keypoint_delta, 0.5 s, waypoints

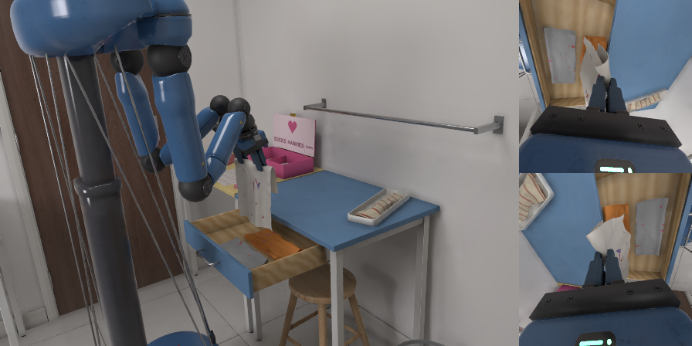R -21 405 1432, 27 95 17, -81 32 -50, 9. L -93 405 1551, 27 95 16, 81 -32 50, 9. Base. Camera 1431, -2 29 96, 100 7 0

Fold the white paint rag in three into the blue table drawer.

R486542492480510488486503492 L486543491480508488487502492 B500500500
